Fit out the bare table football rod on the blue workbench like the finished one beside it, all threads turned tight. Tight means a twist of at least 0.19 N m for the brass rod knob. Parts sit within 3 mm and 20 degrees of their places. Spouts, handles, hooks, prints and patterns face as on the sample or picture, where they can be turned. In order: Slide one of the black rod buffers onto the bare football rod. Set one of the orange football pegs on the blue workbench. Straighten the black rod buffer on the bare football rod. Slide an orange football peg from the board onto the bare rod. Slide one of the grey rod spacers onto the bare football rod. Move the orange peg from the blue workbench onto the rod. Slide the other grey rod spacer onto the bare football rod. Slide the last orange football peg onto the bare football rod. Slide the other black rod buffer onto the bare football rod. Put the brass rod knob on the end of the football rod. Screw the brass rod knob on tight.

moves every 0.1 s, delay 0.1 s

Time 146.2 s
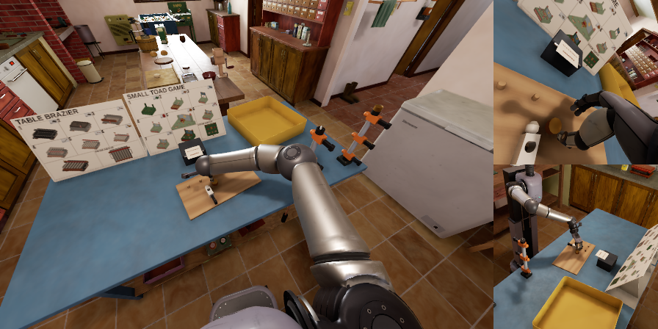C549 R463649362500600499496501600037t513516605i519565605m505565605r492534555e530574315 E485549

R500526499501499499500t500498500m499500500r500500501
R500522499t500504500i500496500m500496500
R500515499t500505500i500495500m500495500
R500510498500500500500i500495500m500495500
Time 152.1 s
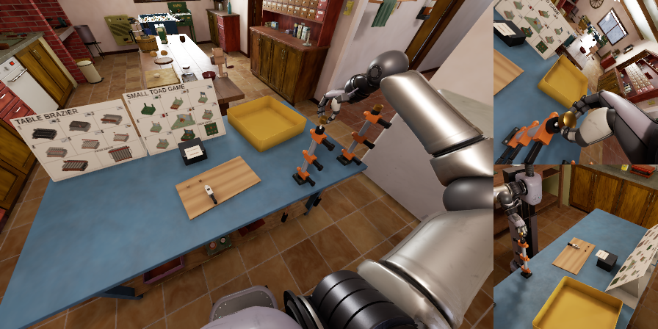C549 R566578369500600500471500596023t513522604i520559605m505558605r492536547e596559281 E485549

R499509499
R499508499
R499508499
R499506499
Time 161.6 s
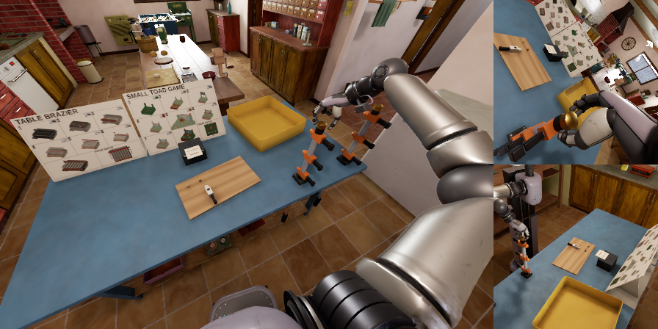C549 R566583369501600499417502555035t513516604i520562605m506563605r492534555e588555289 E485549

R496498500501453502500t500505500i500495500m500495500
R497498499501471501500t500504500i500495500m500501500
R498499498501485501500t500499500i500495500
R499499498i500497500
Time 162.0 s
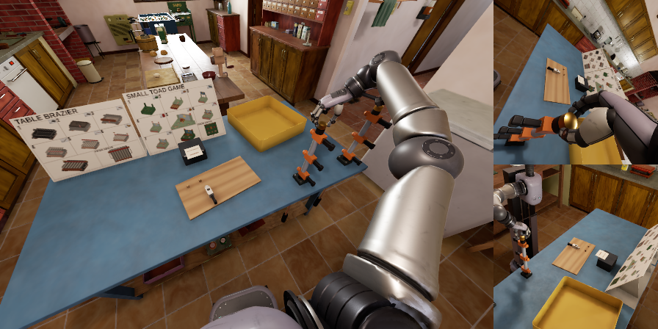C549 R566583369500600499400500509027t513519605i520557605m506560605r492534555e575554300 E485549

R500499499501506500500t500507498i499498499m500496499
R500499499500523499500t500513497i499497499m500492498r500500498
R500499499500541499500t500517496i499495499m499491498e546502461
R499499498500555500500i499493498m499494498r500500497
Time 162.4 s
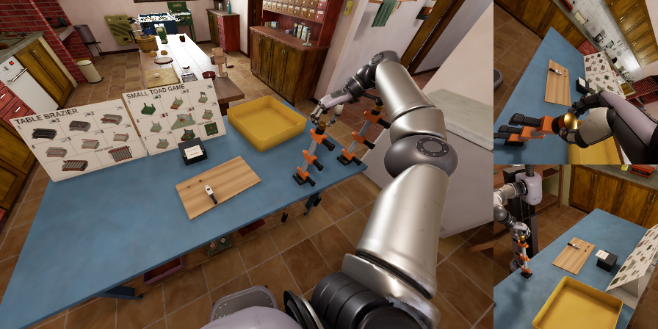C549 R566583370501600499402501519024t513521604i520557605m506558605r492534554e582554295 E485549

R499498499501564500500t501511497i499493498m500495498
R498498499502568501500t501509498i499494498r500500498
R498498499502569501500t501510497i499493498m500494498r500500498
R498498499502570501500t501512497m500493498r500500498e514505480
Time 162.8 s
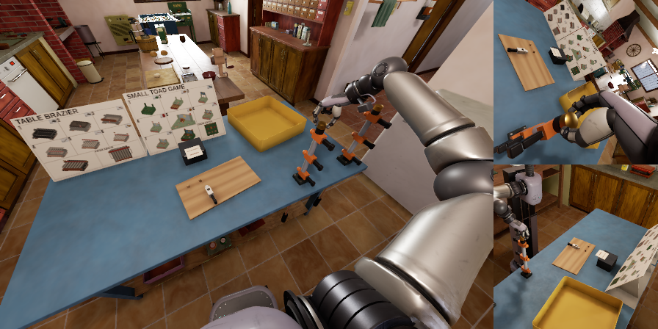C549 R566583369502600499438502579023t513522604i521557605m505558605r492534552e595556281 E485549

R498498500502570501500i498492498r500500498
R498498500502571501500t502512497r500500498
R498498500502571500500r500501498
R499498500501571500500e474471520
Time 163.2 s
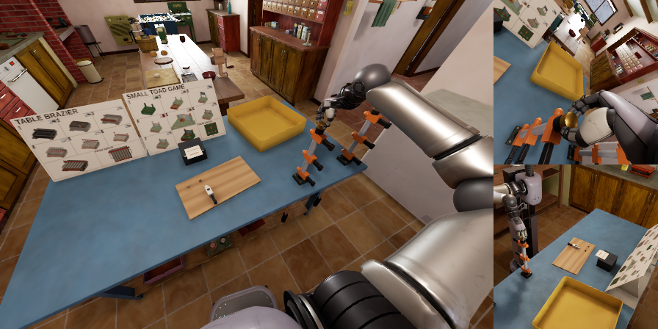C549 R565583369500600499512501599023t512522604i520557605m506558605r492534549e594553280 E485549

R499498499501571500500
R499498499501572499500r500501499
R499498499501568499500
R499498499501561499500t501508499i499495499m499495499e455485532
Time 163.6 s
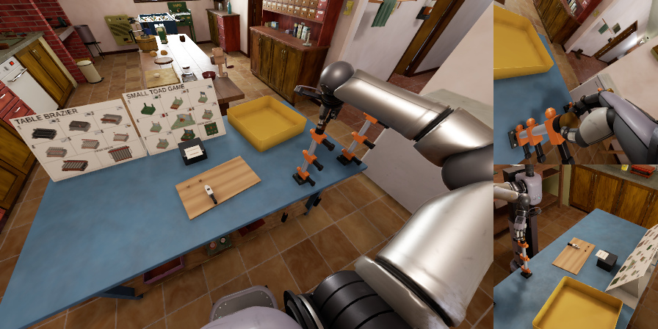C549 R566583369499600499580501560023t513522604i520557605m506558605r492536548e581543289 E485549

R499498499501547499500t501504499i500497499m500498499
R499498498501529499500t500501500i501500500m501500500
Rt500499500i500502500m501502500
Rt500498500i499503500m500503500
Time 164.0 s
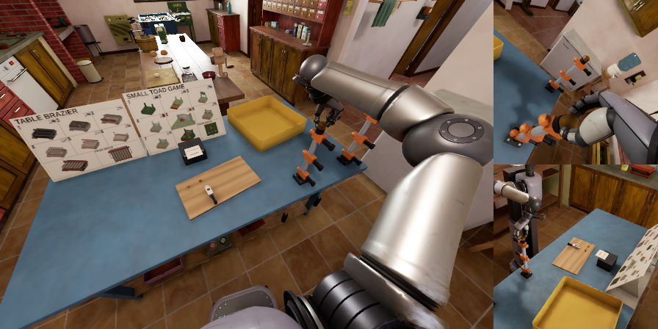C549 R566583369500600500599500514026t513520604i521558605m506559605r492536547e572541296 E485549

R499499498500501500500t500497500i499504500m500503500
hold
Rt500498500r500499502
Rt500498500i500501500m500501500r500499504
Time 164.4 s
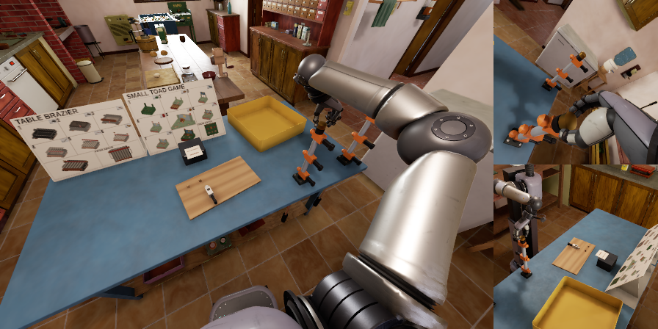C549 R566583369500600500599500512032t512517604i520562605m506562605r492536547e572541296 E485549

R499499499500497500500r500498505
R499499499500484500500i500501500m499501500r500499505
R500499499500469500500r500499504
R500499499500452500500e538510474
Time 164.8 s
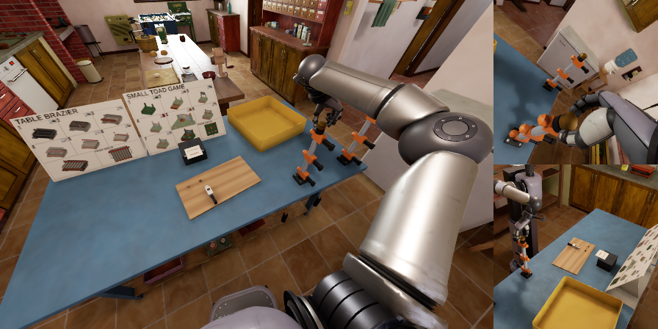C549 R566583369500600500598500521034t512516604i520563605m505563605r492534553e575541294 E485549

R500498498500440500500
R499498498501433500500
R498498499501431500500
R498499499501430500500e535536475
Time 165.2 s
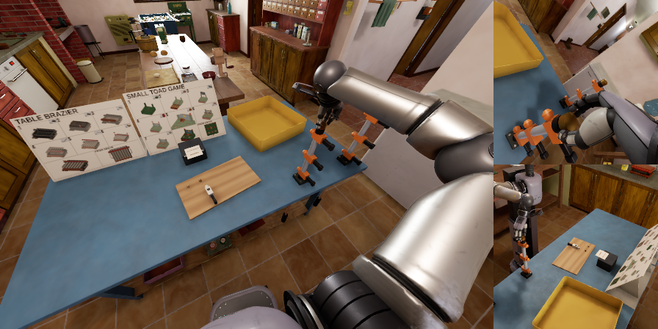C549 R566583370500600499564501577035t512516604i520563605m505563605r492533555e589548284 E485549

R498499499501430500500
R499499499501430500500
R500499500501430500500
R500499500501430500500
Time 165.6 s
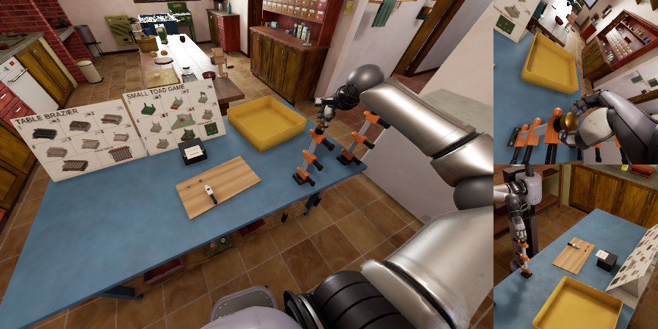C549 R565583369499600498490501600035t512516604i520563605m505563605r492533555e596557279 E485549

R500499500502430500500
R499498500502430500500
R498498500502430501500t500504500i500496500m500496500
R497498501502435501500t500505500i500495500m500495500
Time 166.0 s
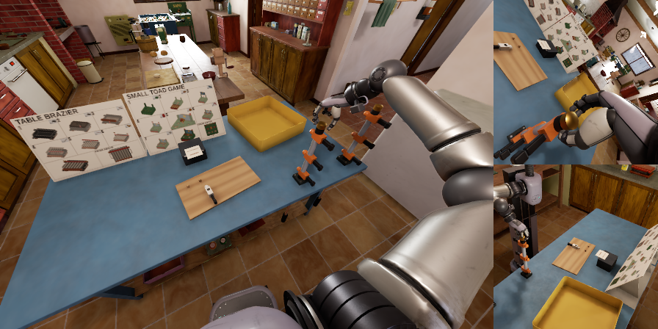C549 R566584369501600498423502564034t512516604i520563605m505563605r492533555e590555287 E485549

R497498501502444501500t500505500i500495500m500495500
R497498500501462501500t500504500i500501500m500501500
R498498498501479501500t500501500i500499500m500499500
Rt500506499i500497499m500497499
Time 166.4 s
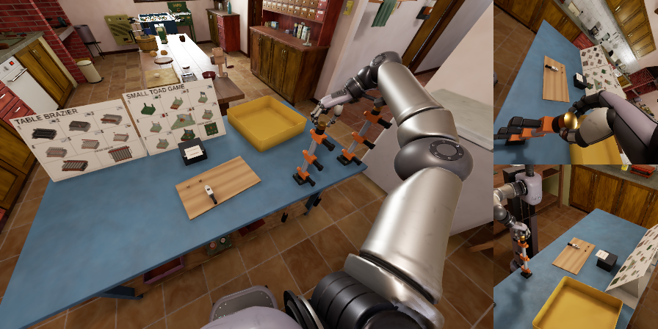C549 R566583370500600500401500511028t513519605i520560605m505560605r492533555e576554300 E485549

R499499498500499500500t500512497i499494499m500494498r500500498
R499499499500514499500t501515496i499493499m500493498
R499499499500531499500r500500497e538502469
R499498499501548500500t500514496i499494498m500493498
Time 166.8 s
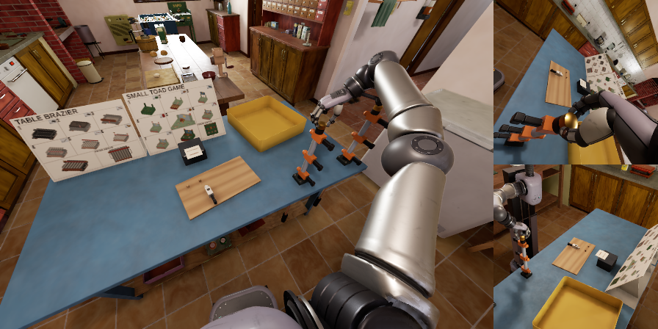C549 R566583369500600499401500514024t514521604i520557605m505557605r492533553e580554296 E485549

R499498499501560500500r500500498
R498498499501566501500r500500498
R498498499501569501500i499493499r500500498
R498498499502570501500e519507475
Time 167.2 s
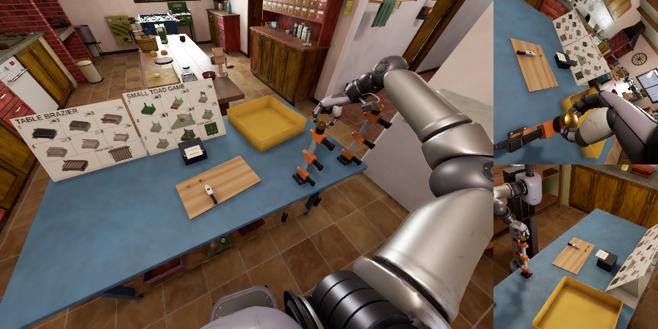C549 R566583369502600499431502572023t513522604i520558605m505558605r492533550e594556282 E485549

R498498499502570501500r500501498
R498498500502571501500
R499498500502571500500
R499498500501571500500
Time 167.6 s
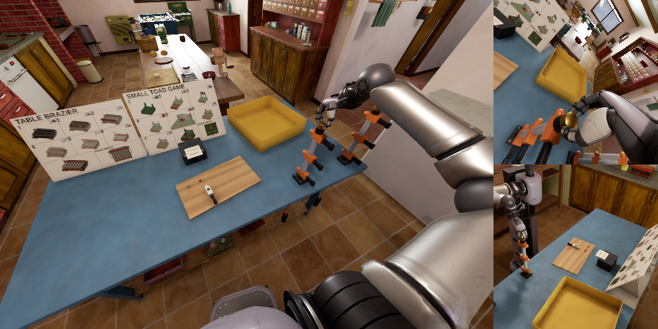C549 R565583369500600498502502600023t513522604i520557605m505558605r492534548e594553279 E485549

R499498500501571500500r500501499e469468523
R500498499501571500500
R500498499501570499500
R499498499501565499500
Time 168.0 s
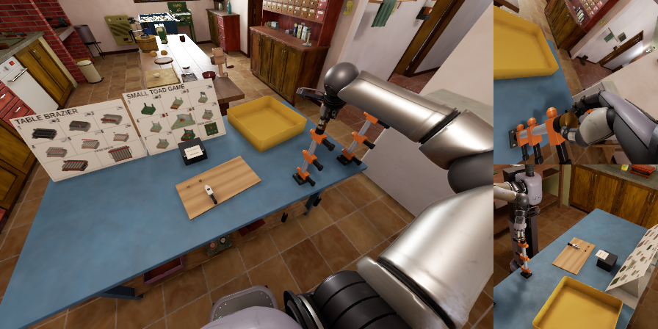C549 R566584369499600499573502568023t513522604i520557605m505558605r492535547e583543288 E485549

R499498499501556499500t501510498i500495499m500495498r500501500e457490530
R499498498501538499500t500504500i500499500m500498500r500501500
Rt500499500i500501500m500501500r500499500
R499498498500508500500t500499500i499503500m500502500r500499500
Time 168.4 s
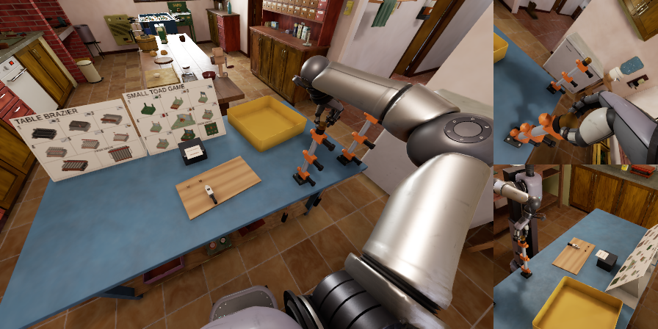C549 R566583369500600500599500516025t513521605i520557606m505558606r492536547e572540295 E485549

Rt500497500i499504500m500503500
Rt500497500i500504500m500504500
hold
Rt500498500r500499503
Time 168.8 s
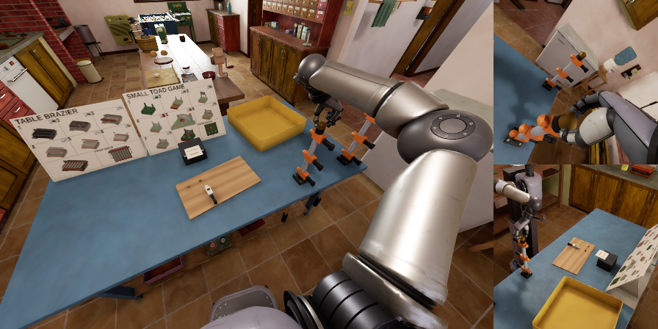C549 R566583370500600500599500512032t513517605i520562606m505562606r492535547e571540296 E485549

Ri500501500r500499505
R499499499501491500500
R499499499501477500500t500499500r500500505
R500499499500460500500
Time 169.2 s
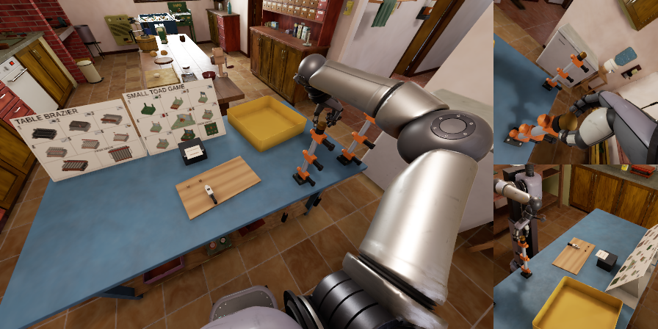C549 R566583370500600500599500517034t512516605i520563606m505563606r492534552e574540294 E485549

R500499498500445500500e543514471
R499499498500436500500
R499499498501432500500
R498498499501431500500
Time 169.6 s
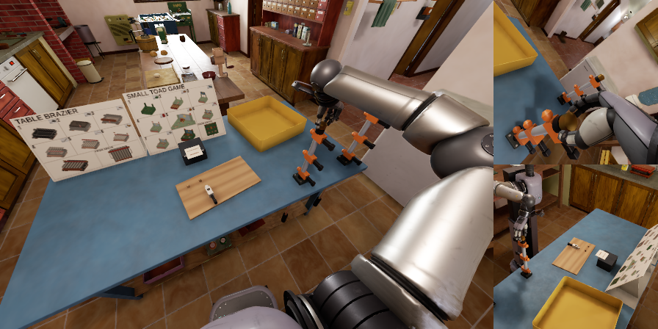C549 R566583370499600499571501570035t512516605i520563606m505563606r492534555e587546285 E485549

R498499499501430500500
R498499499501430500500
R499499500501430500500
R500498500502430500500
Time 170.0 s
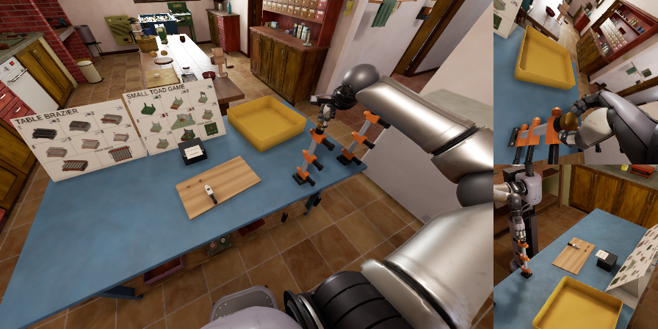C549 R565583369499600498500502600035t512516605i520563606m505563606r492534555e595555279 E485549

R500498500502430500500e493505515
R500498500502429500500
R499499500502429500500
R498499500502432501500t500505500i500494500m500494500
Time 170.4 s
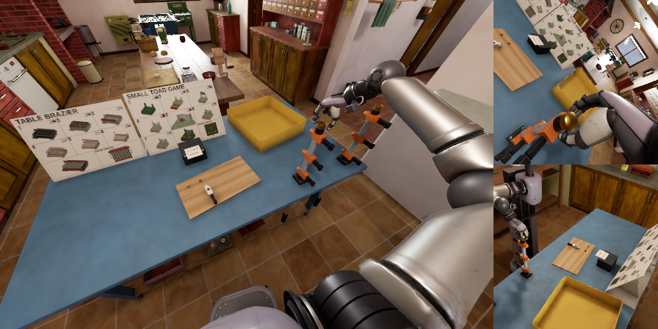C549 R566583369501600498429502571035t512516605i520563606m505563606r492534555e591555286 E485549

R497499500501439501500
R496498500501453501500t500505500i500494500m500494500
R497498499501471501500t500505500i500499500m500500499
R498498498501485501500t500501499i500498499m500499499
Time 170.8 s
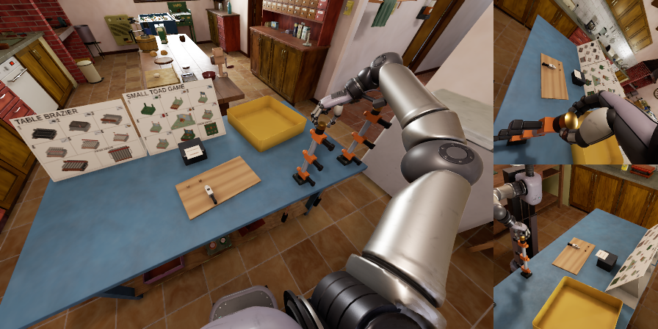C549 R566584369501600499401501514026t513519605i520558606m505557606r492534555e577554299 E485549

Rt500508498i500496499m500496499
R499498499501506500500t501512497i499493498m500493498r500500497
R500499499500523499500t501515496i499492498m500493498
R500498498500541499500t501515496i499494498e546501461
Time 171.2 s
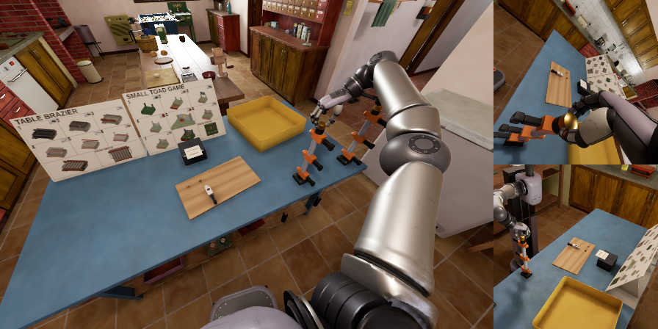C549 R566584370500600500400500510024t513520604i520556605m505556605r492534553e578554298 E485549

R500498498500555500500r500500498
R499498498501564501500i499493499r500500498
R499498498502568501500m500493498r500500498
R498498498502570501500
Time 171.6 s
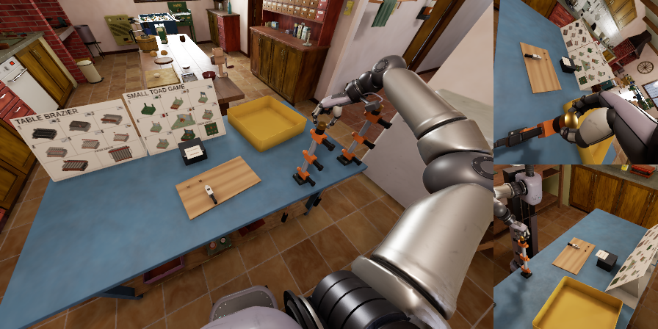C549 R566584369501600498424502565023t513521604i520557605m505557605r492534551e593555283 E485549

R498498499502570501500t501513497i499492498m500492497r500500498e513502481
R498498499502571500500
R498498499502571500500
R499498499501571500500t503513497m499492497r500501499
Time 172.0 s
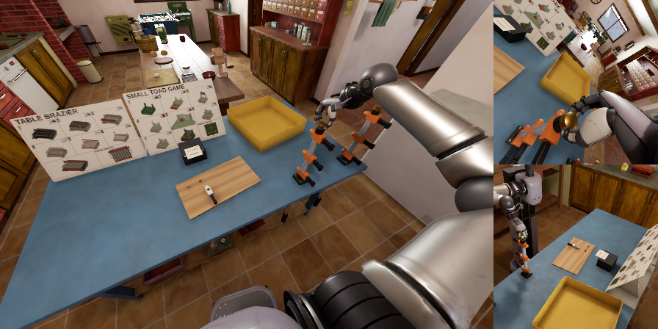C549 R565584369500600498492502600023t511521604i520557606m506557605r492534549e595554279 E485549

R499498499501571499500e473468518
R499498499501572499500
R499498499501572498500t503513497r500501499
R499498499501568498500e452477534
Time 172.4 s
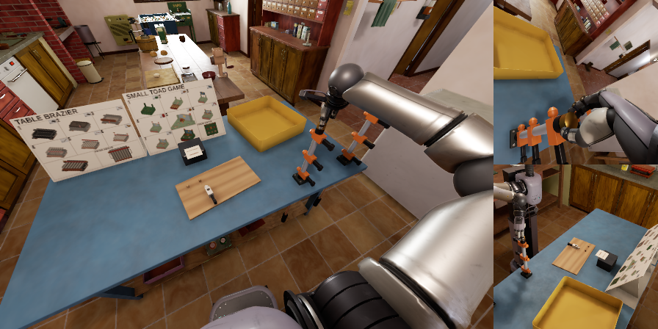C549 R565584369499600499566502575023t512521604i520557605m505557605r492535548e584543286 E485549

R499498499501561498500
R498498498500547499500t501507499i499496499m500496499
R498498498500529499500t499500500i500501500m500501500
R499498498500514500500t500499500i500502500m500502500
